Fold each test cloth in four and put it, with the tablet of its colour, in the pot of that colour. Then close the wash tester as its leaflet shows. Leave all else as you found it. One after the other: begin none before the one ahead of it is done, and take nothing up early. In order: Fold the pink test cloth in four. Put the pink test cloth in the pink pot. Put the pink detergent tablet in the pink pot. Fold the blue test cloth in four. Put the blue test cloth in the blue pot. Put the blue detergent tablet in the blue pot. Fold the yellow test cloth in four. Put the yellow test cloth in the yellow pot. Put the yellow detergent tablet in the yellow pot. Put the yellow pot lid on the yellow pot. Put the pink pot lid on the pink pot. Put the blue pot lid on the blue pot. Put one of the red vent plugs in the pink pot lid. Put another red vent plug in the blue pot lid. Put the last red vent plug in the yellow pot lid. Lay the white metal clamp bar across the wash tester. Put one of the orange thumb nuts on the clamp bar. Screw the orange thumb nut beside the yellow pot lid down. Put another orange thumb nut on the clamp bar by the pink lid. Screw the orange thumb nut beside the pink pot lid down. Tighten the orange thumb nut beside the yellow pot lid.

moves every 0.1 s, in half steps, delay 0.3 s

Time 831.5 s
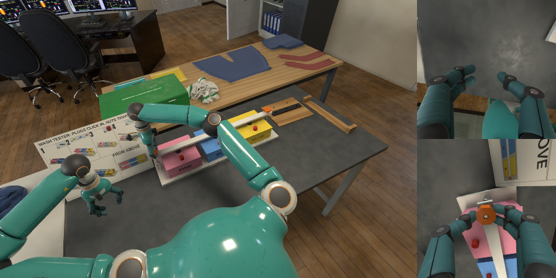C546 R427674407500600500475500597024t500478644i512519645m488518646e500626392 L401669341500600500582500557038t500528646i512473647m488473647e363629279

hold
R500498502500508500500
R500498502500516500500
R500498502500520500500e498492496
R500498502500518500500
R500498502500514500500
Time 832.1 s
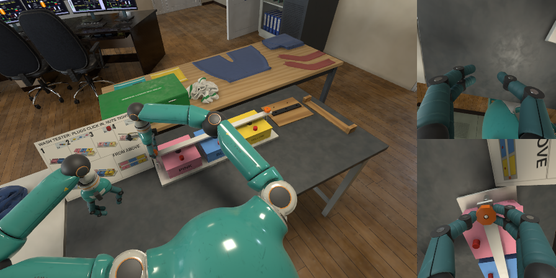C546 R427674407500600500480500598024t500477644i512519645m488518646e500626392 L401669340500600500582500557038t500528646i512473647m488473647e363629279

hold
hold
R500498502500508500500
R500498502500514500500
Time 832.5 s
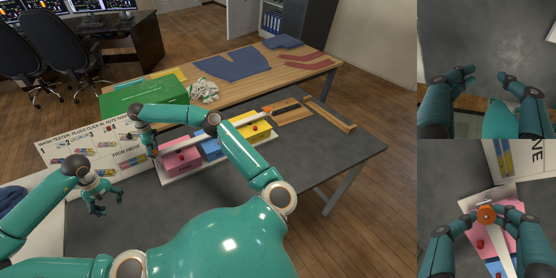C546 R427674407500600500487500599024t500477644i512519646m488518646e500625392 L401669341500600500582500557038t500528646i512473647m488473647e363629279

R500498502500518500500
R500498502500518500500
R500498502500514500500
hold
